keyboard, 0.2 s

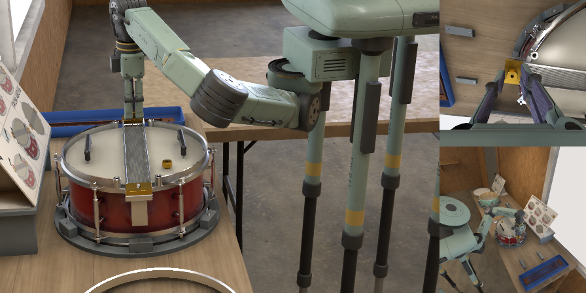R -208 649 1667, 0 100 0, 28 0 -96, 30. Base. Camera 1658, 0 41 91, 100 -1 0

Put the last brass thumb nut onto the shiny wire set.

> d1 r13 s2 q2 z4
